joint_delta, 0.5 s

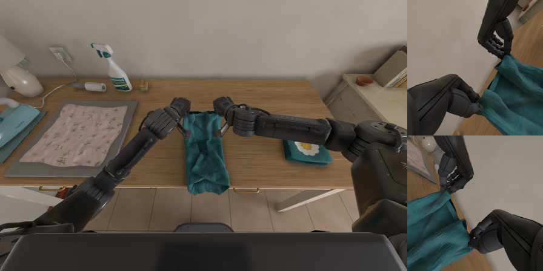R joints 69 42 -88 118 9 -59 64, 554 -60 970, 48 2 -88, 77 47 43, 0, tips 11 32 105, 18 43 106, 2 41 106, -11 38 102, -24 40 91. L joints 27 25 -39 120 4 -68 23, 549 71 971, 48 1 -88, -81 40 -43, 0, tips 12 -32 105, 18 -43 106, 4 -45 108, -10 -38 102, -24 -40 92. Torso joints 743. Base. Head 0 54. Camera 126 0 1403, 58 0 -81, 0 -100 0

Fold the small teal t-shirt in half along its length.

R501500500500502499499500t507536478i497477488m503488493r500500500l500500500 L500499499497500501500500t506462477i496523488m500516491r500500500l500499500 B500500500
